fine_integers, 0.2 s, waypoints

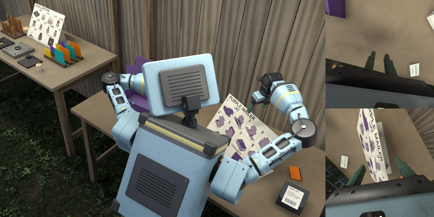R 559 -172 327, 13 19 -97, 86 -51 1, 85. L 404 268 163, 1 0 -100, 0 -100 0, 25. Base. Camera -797 -419 1324, 67 40 -62, 54 -84 4
55862,-17172,32680,-26223,-15048,-3107,8533,40367,26804,16298,-31402,-25,-114,2548,0,0,0

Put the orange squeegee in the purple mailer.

59790,-26729,33009,-27433,-12514,-2568,8533,40382,26805,16261,-31397,-25,-104,2548,5,-1,-4
